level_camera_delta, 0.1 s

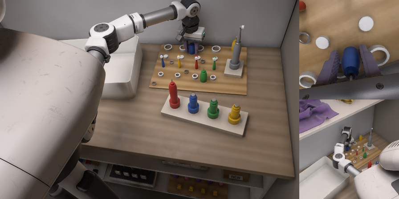R 75 772 868, 1 100 0, -91 1 41, 36. Base. Camera 800, -12 78 61, 99 16 0

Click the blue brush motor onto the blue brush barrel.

R500500500500500500465 B500500500
